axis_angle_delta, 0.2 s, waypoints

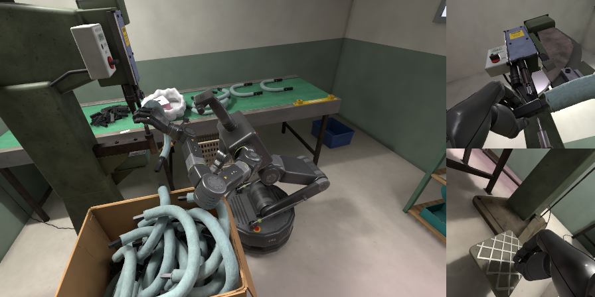R 504 -126 167, 16 7 -98, 90 40 17, 0, tips 15 41 124, 21 51 126, 4 50 125, -13 51 122, -28 53 110. L 596 79 1105, 92 -39 -5, -11 -15 -98, 14, tips 14 -31 124, 19 -59 125, 4 -61 125, -13 -64 121, -28 -58 109. Base. Camera 403 978 1494, -15 -81 -57, -97 22 -7

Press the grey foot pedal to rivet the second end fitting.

right position: 0.0 0.0 0.0; thumb: 0.0 0.3 -0.1; index: -0.1 -0.3 -0.1; middle: 0.0 -0.1 0.0; ring: 0.0 0.1 0.0; little: 0.0 0.0 0.0
left position: 0.0 0.0 0.0; rotation: -0.94 0.35 0.00 0.6; gripper: 0.0; thumb: 1.0 -4.5 -2.6; index: 0.1 1.8 -0.8; middle: 0.1 1.6 -0.7; ring: 0.1 0.6 -0.2; little: 0.0 0.0 0.0
base: 0.0 0.0 0.0
